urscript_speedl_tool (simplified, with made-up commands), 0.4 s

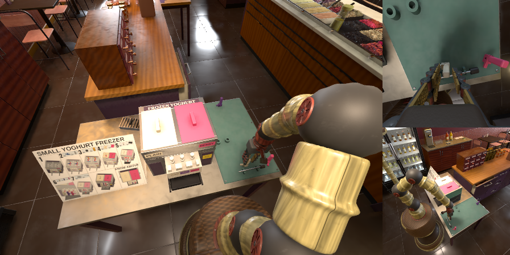R 307 810 369, 0 100 0, 100 0 3, 30. Base. Camera 888, 0 81 58, 100 0 0

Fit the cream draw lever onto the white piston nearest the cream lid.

speedl(in_tool([-0.001, 0.000, 0.001, 0.00, 0.00, 0.00]), a=5)
rq_move(255)
set_base([0.000, 0.000, 0.000])
